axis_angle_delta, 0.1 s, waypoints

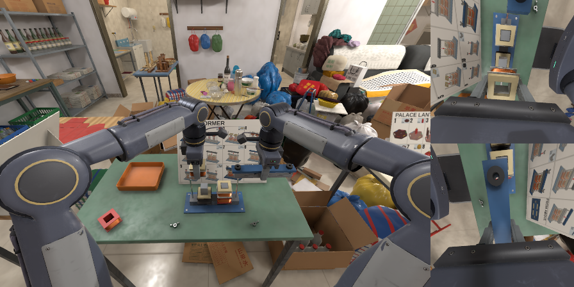R 470 -172 192, 0 0 -100, 100 1 0, 32. L 479 58 205, 0 0 -100, -100 -1 0, 57. Base. Camera 61 -2 627, 80 -1 -60, -1 -100 0

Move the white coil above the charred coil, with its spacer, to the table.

right position: 0.0 0.0 0.5; rotation: -0.17 0.04 0.99 0.1; gripper: 1.9
left position: -0.2 10.4 -3.2; rotation: 0.87 0.33 0.37 0.4; gripper: 4.5
base: 0.0 0.0 0.0
